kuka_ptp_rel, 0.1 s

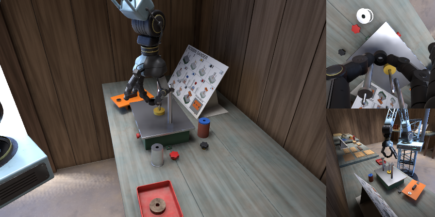R joints 27 19 23 120 -11 43 -101, 589 -71 242, 0 0 -100, -23 97 0, 22, tips 0 -24 175, 30 98 175, 0 21 177, -30 102 174. Torso joints 469. Camera 56 -635 663, 62 59 -52, 68 -73 -1

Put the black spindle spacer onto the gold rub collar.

PTP_REL {A1 -1.69, A2 0.74, A3 0.08, A4 -3.12, A5 -0.48, A6 2.56, A7 1.77}
GRIP(7.5)
